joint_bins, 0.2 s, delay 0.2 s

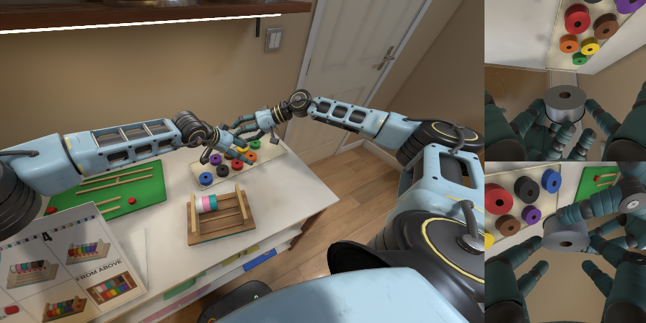R joints 83 72 -86 98 -50 45 95, 559 -226 997, 41 72 -56, -21 67 71, 54, tips 18 -34 131, 19 36 131, -19 30 131, -19 -31 131. L joints 100 3 -106 77 -87 32 99, 536 -193 975, 32 -64 -70, 92 38 7, 112, tips 19 92 116, 19 -95 112, -19 -35 131, -19 34 131. Torso joints 663. Base. Camera 126 -35 1362, 61 -28 -74, -41 -91 0

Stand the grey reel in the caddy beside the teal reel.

128 128 128 128 128 128 128 128 128 125 128 128 132 128 128 130 128 128 126 128 128 128 128 128 128 128 128 255 128 128 128 128 128 128 128 128 128 128 128 128 128 128 128 128
